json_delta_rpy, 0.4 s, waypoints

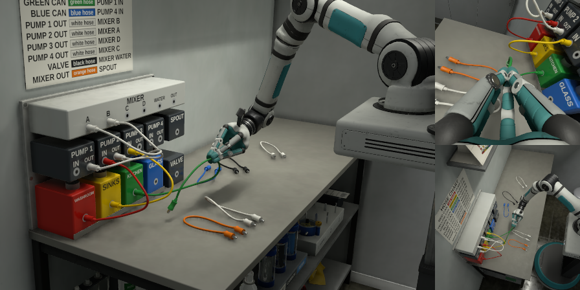R 579 -2 172, 17 92 -35, 79 -34 -52, 2, tips 0 -7 150, 8 -2 151, 4 8 151, -6 10 152, -10 -5 152. Base. Camera -118 1256 641, 46 -84 -29, -87 -49 3

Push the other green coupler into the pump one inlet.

{"arm": {"position": {"x": -0.4, "y": -0.2, "z": 0.4}, "grip": 0.09, "thumb": {"thumb_x": 0.0, "thumb_y": 18.5, "thumb_z": -10.5}, "index": {"index_x": -24.7, "index_y": 7.3, "index_z": -13.6}, "middle": {"middle_x": -13.8, "middle_y": -21.9, "middle_z": -13.4}, "ring": {"ring_x": 15.4, "ring_y": -23.5, "ring_z": -14.5}, "little": {"little_x": 26.0, "little_y": 10.8, "little_z": -14.6}}, "base": {"forward": 0.1, "left": -0.1, "turn_left": 0.0}}
